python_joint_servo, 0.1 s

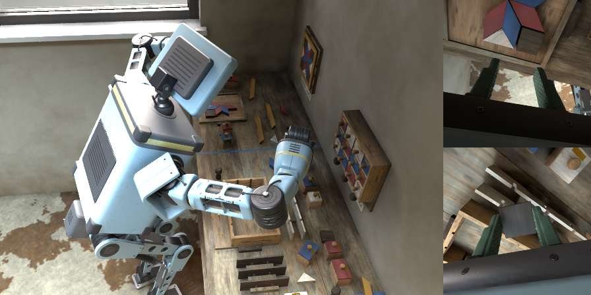R joints 147 54 -106 105 -74 91 17, 496 -296 115, -1 0 -100, 52 -85 -1, 44. L joints -36 112 81 122 105 -96 40, 416 317 114, -1 0 -100, -25 -97 0, 49. Torso joints 352. Base. Camera -165 -1122 1211, 31 67 -68, 91 -41 2
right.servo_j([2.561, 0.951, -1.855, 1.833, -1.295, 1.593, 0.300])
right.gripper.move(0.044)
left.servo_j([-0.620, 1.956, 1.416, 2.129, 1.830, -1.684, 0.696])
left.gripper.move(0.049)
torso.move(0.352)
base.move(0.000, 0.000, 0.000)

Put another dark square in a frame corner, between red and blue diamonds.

right.servo_j([2.562, 0.949, -1.855, 1.835, -1.295, 1.594, 0.303])
right.gripper.move(0.036)
left.servo_j([-0.620, 1.953, 1.417, 2.130, 1.830, -1.683, 0.693])
base.move(-0.001, 0.016, 0.077)
